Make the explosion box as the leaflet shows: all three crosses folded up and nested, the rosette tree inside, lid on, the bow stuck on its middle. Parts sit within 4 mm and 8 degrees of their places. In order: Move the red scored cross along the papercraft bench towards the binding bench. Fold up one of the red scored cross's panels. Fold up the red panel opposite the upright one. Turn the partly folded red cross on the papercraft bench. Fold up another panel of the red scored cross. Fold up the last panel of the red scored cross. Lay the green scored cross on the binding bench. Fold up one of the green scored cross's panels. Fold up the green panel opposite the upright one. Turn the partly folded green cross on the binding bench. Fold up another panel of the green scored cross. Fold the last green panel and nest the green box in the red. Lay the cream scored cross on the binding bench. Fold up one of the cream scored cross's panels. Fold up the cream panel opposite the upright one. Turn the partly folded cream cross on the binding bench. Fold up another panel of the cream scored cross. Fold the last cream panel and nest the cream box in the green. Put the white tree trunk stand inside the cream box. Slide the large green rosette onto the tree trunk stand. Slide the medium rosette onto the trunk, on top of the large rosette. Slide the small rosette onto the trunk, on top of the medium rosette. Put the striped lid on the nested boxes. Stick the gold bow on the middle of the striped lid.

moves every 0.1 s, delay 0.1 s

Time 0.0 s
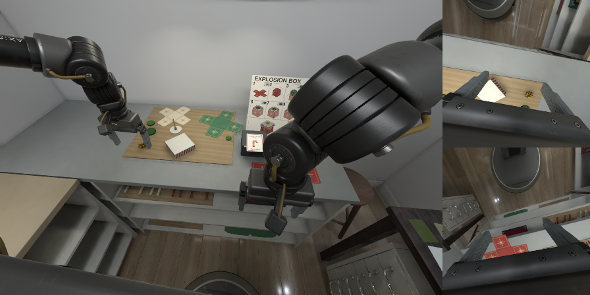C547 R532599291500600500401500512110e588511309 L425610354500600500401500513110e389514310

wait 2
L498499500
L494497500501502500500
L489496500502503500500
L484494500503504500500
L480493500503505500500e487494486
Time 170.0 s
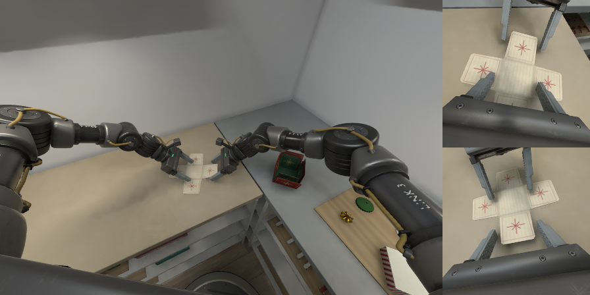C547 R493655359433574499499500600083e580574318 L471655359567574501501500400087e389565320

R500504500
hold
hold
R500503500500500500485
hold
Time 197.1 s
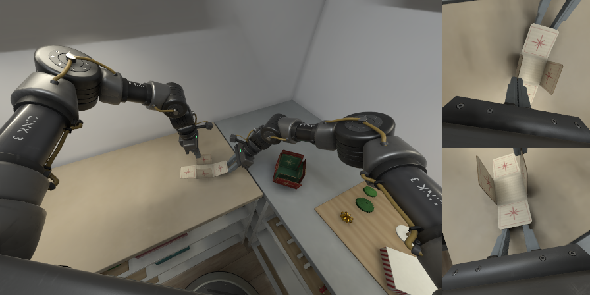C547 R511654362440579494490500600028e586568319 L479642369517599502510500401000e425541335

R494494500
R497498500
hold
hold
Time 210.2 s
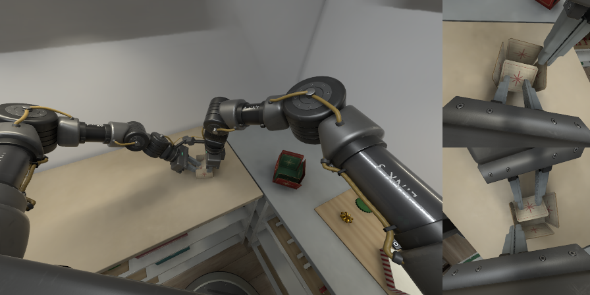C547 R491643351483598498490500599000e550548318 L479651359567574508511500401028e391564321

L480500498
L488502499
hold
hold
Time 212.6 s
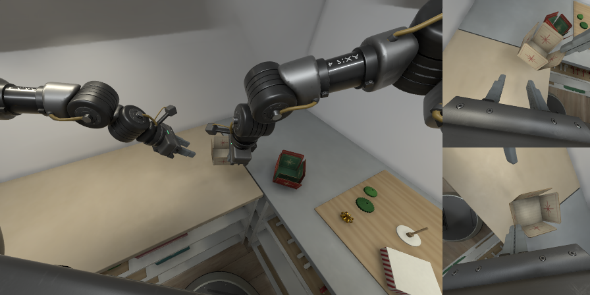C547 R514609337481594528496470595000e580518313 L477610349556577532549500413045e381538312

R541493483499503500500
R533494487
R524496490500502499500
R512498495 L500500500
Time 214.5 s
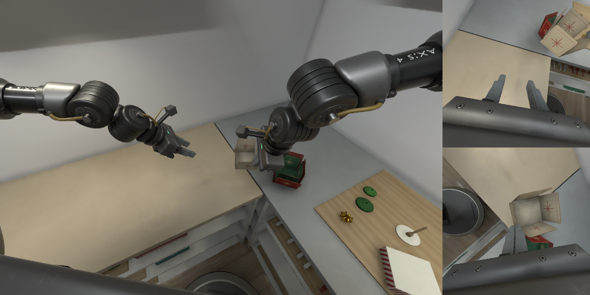C547 R531606331483594529500471596000e598514308 L478609349556577532549500413045e381538312

R502500499 L503500500 B500500448
R504500499 B500500436
B500500431
B500500431
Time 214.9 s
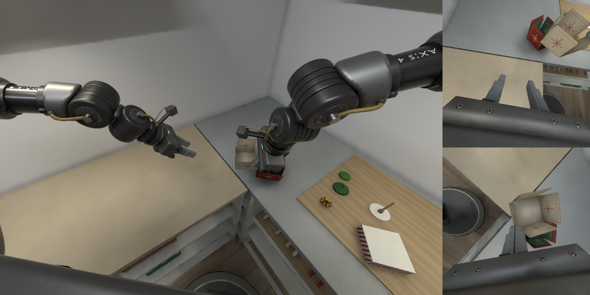C547 R531606331483594529500471596000e596514310 L478609349556577532549500413045e379538310

B500500436
B500500448
R499500500 B500500463
B500500481
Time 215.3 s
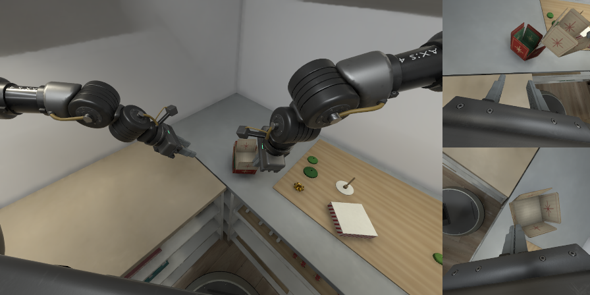C547 R531606331483594529500471596000e597514309 L478609349556577532549500413045e380538311

R498500500
R497500500 L497500500
hold
hold
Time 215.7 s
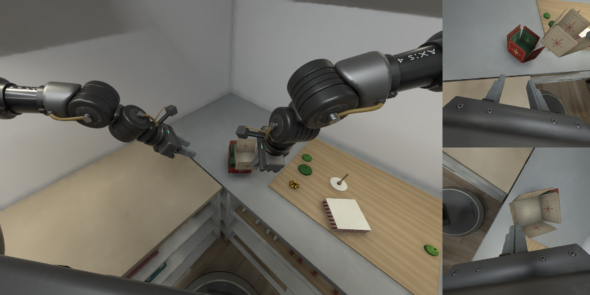C547 R531606331483594529500471596000e599514308 L478609349556577532549500413045e381538313

hold
R501503510
R499505521
R498508531
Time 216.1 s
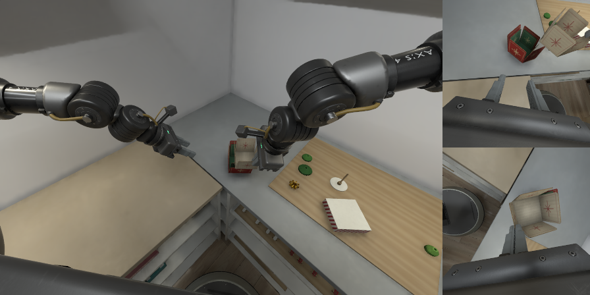C547 R531606333483594529500471596000e598515308 L478609349556577532549500413045e381538313

R498508535
R499509537
R500509536
R500512535
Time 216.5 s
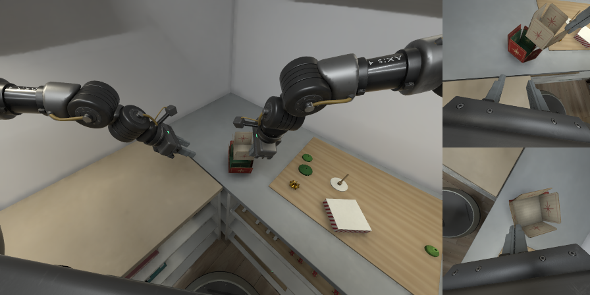C547 R530610346483594528500471596000e597520311 L478609349556577532549500413045e381538313

R499515531500500501500
R499524521499500501500
R500532510
R500537503498500500500e494523508
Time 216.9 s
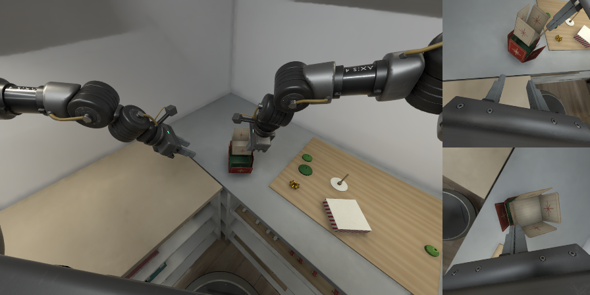C547 R530617357482595527500472596000e594526314 L478609349556577532549500413045e381538313

R500537501497500500500
R500537503493500500500
R500537505489500500500
R500532506488500501500
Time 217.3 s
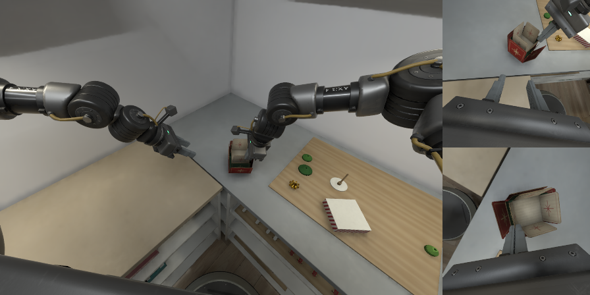C547 R530631358483596521500479598000e591536317 L478610349556577532549500413045e381538313

R500525505491500501500
R501519503494500500500
R500514501
R500508499501501500500
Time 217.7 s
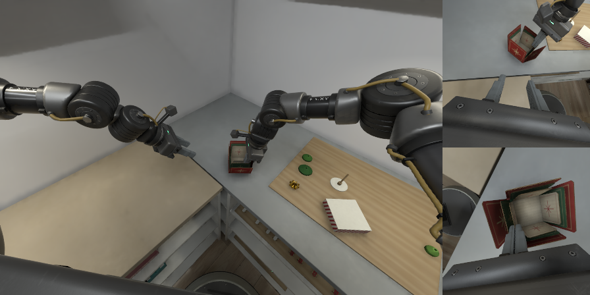C547 R530641360483598509500491600000e586544319 L478610349556577532549500413045e381538313

R500504497505500500513
hold
hold
hold
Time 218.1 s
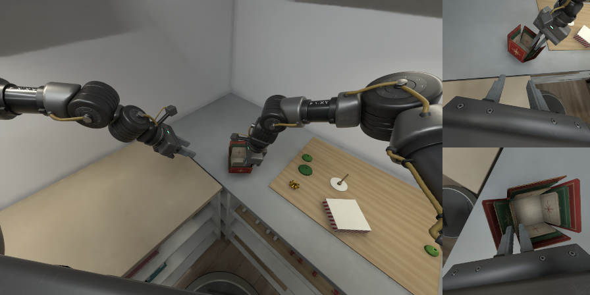C547 R530643359483598513500486599013e587546319 L478610349556577532549500413045e381538313

hold
hold
R500499500
hold
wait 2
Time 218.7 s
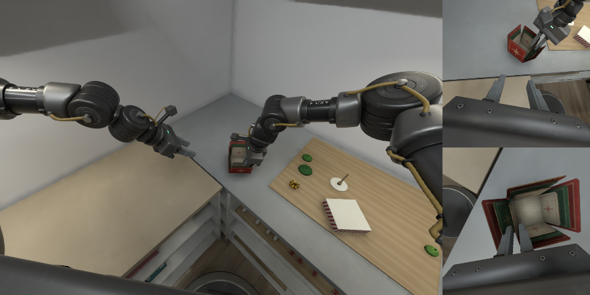C547 R530643359483598513500487599013e587546319 L478610349556577532549500413045e381538313

R500491498
R500481497
R500468498
R503461498500501500500
R517457497500505501500
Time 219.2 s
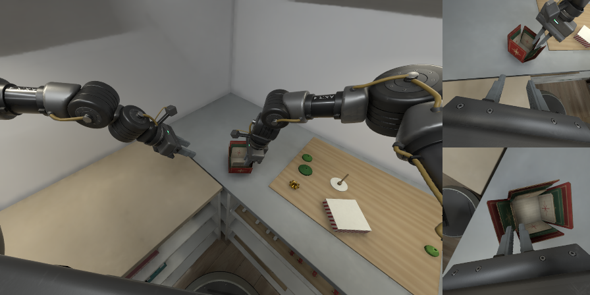C547 R530637358483598513500486599013e588541318 L478610349556577532549500413045e381538313

R535461493499509502505
R556475490498513503500
R568489488497516504508e561492474
R574499487497517505500
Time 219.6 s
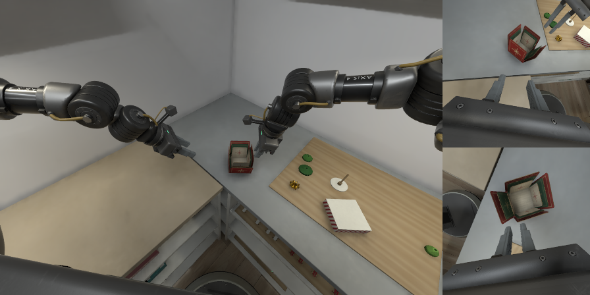C547 R541622357482597515510487599018e602532313 L478610349556577532549500413045e381538313

R574500486497518505503
R573500486498518504500
R573500486498518504503
R573500486499517504500
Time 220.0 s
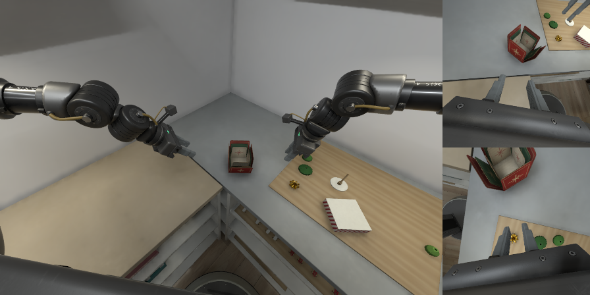C547 R569621352479597516534492594024e626533301 L478609349556577532549500413045e381538312

R574499486499518505503e546506454
R574499487499518505500e541504453
R573499487499518505503
R573502487500518504500
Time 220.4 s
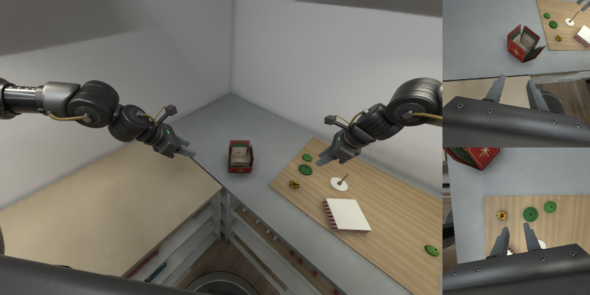C547 R598621347477595520556496583030e644535284 L478609349556577532549500413045e381538313

R569506488500517504500
R550516491500512503500
R527524495500507502500
R508520498
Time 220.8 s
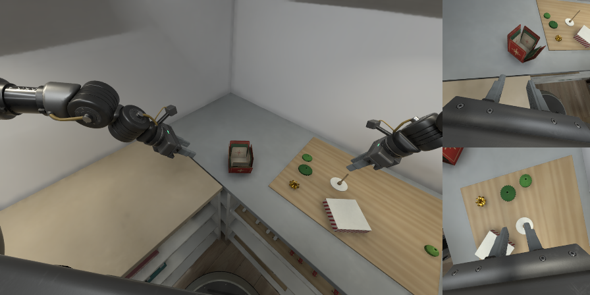C547 R623624343477594524572500569033e655540269 L478609349556577532549500413045e381538313

hold
hold
hold
R500500500
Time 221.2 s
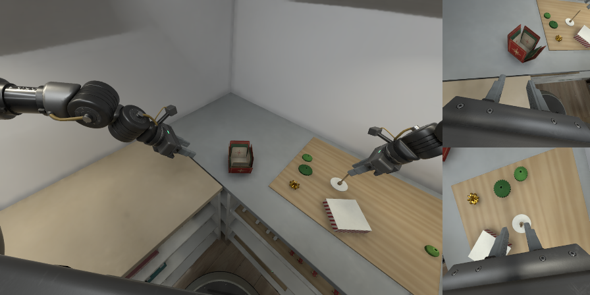C547 R626629343477594525574500568033e656543268 L478609349556577532549500413045e381538312

R503507502
R506520505
R507527504
R505527502
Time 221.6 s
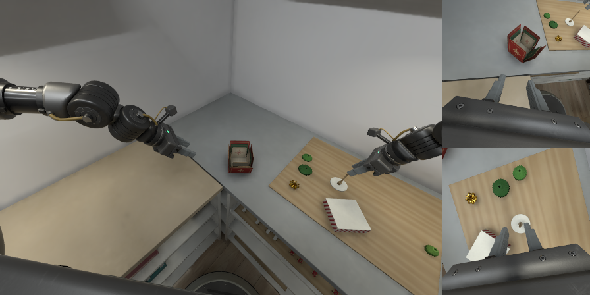C547 R627631344477594525574500568033e656544269 L478609349556577532549500413045e381538313

R502519501
R500513500
R500508500501500499497
hold
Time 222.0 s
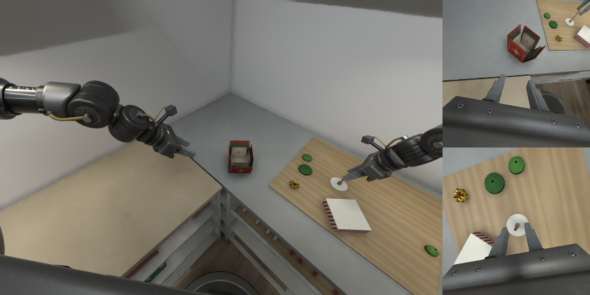C547 R628640344477594525574500568033e655548271 L478609349556577532549500413045e381538313

R500501500500500500497
R500500499500500500497
hold
R500500500500500500497
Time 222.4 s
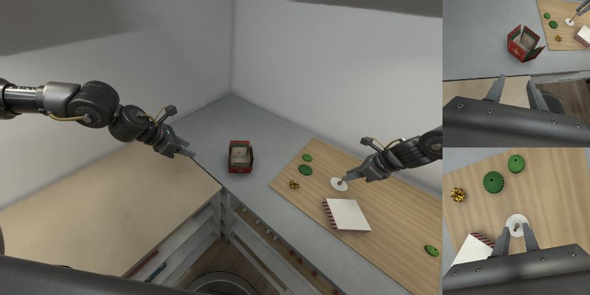C547 R628641344477594525574500568027e655549271 L478609349556577532549500413045e381538313

hold
R500500500500500500497
hold
R500500499500500500497
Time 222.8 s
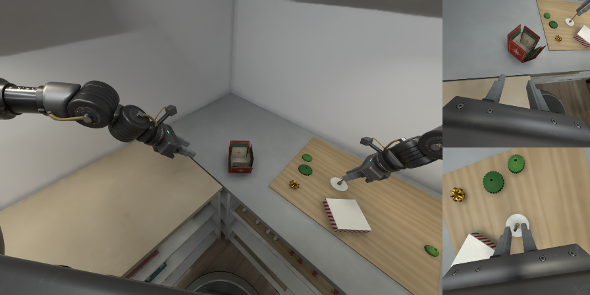C547 R628641344477594525574500568021e655549271 L478609349556577532549500413045e381538313

hold
R500499500500500500497
hold
R500499500500500500497
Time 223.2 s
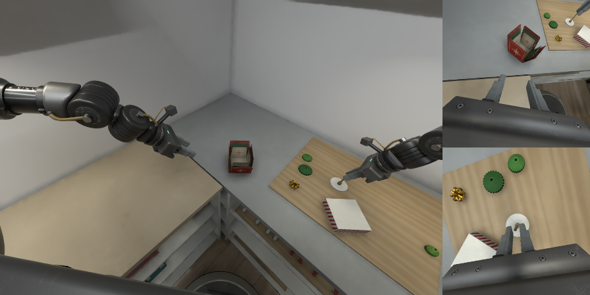C547 R628641344477594525574500568015e655549271 L478609349556577532549500413045e381538313

R500500500
R500500500500500500497
hold
R499500500500500500497
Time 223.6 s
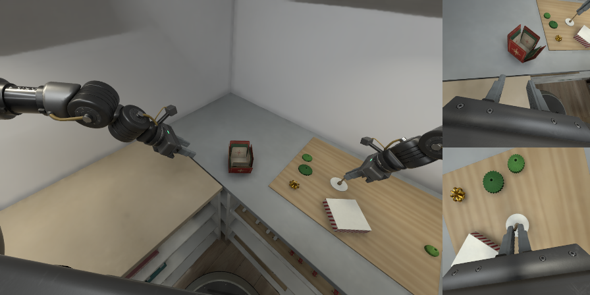C547 R628641344477594525574500568009e655549271 L478609349556577532549500413045e381538313

hold
hold
hold
hold
R500494500
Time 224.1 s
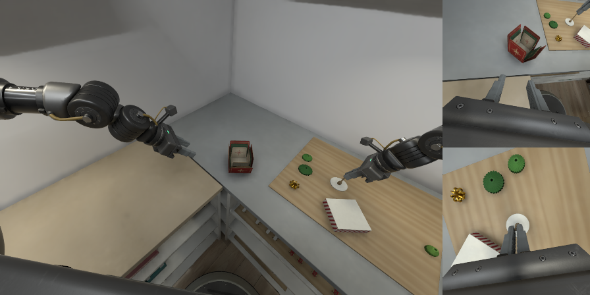C547 R628641344477594525574500568005e655549271 L478609349556577532549500413045e381538313

R498486500e499490500
R486472504500503500500
R470463508500506500500
R451466513500510500500
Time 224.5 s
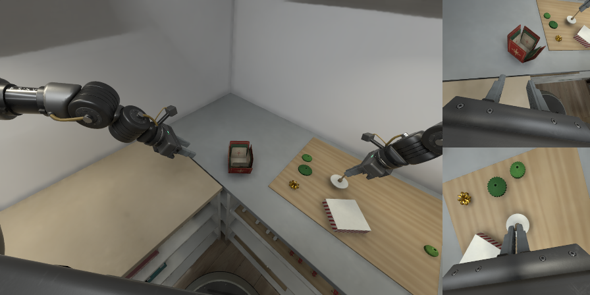C547 R624635345478594526575500566005e654546271 L478610349556577532549500413045e381538313

R440476516499512500500
R433484518499514500500e474487537
R433486519500514500500
R432486518500514500500
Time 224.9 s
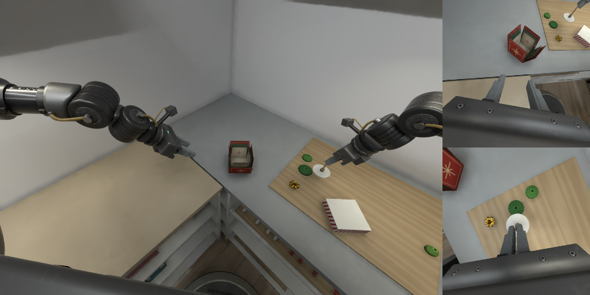C547 R602625351482594529585500553005e648540280 L478609349556577532549500413045e381538313

R432485517500514500500
R432486517500514500500
R433486518500514500500e447486542
R433486519500514500500e440484540
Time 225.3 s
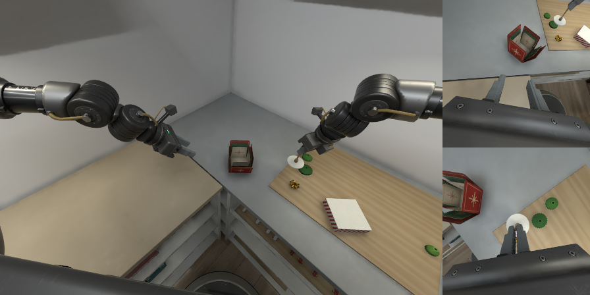C547 R576619357488594532593500536005e632536297 L478609349556577532549500413045e381537313

R433485519500514500500
R433486517500514500500
R432485517501514500500
R433486517501514500500
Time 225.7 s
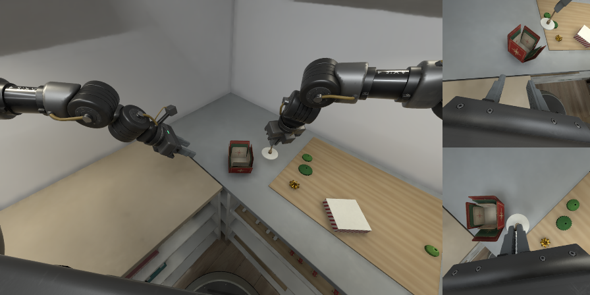C547 R550614364494594533598500518005e608531310 L478609349556577532549500413045e381538313

R436488517500513500500
R449496514500511500500
R466505509500507500500
R485508504501503500500
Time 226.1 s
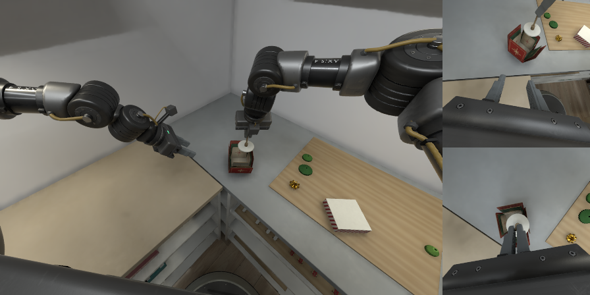C547 R528611369500594533600500502005e582530317 L478609349556577532549500413045e381538313

R496504501
hold
R501500499500500500500
R500500500
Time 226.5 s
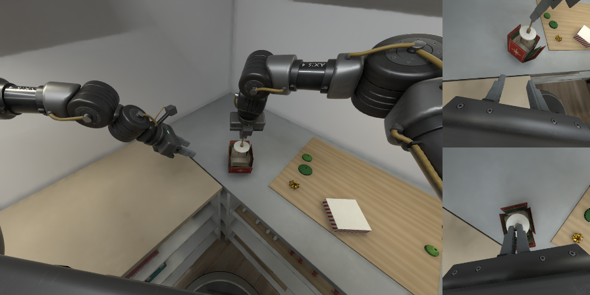C547 R525613370500594534600500500005e576531318 L478609349556577532549500413045e381538313

hold
hold
R500509501
R499519501
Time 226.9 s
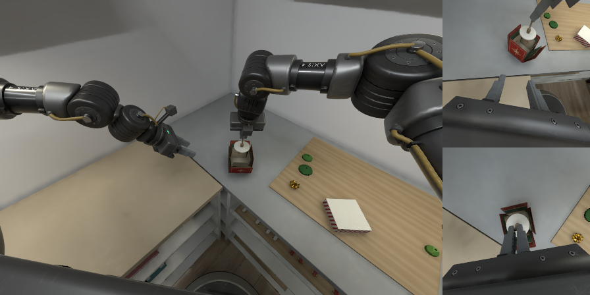C547 R525613370500594534600500500005e576531318 L478609349556577532549500413045e381538313

R498534501
R499542501
R500546500e495528505
R501542500
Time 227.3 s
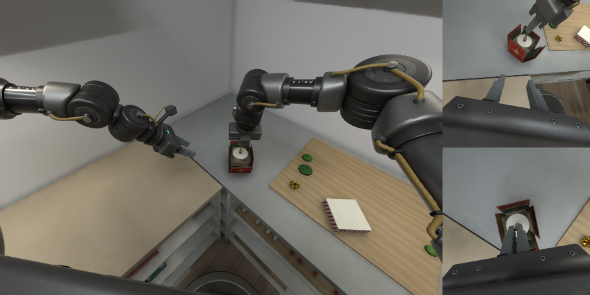C547 R525626370500594534600499500005e575539319 L478609349556577532549500413045e381538313

R500535500
R500527500
R500519499
R500513499500500500540
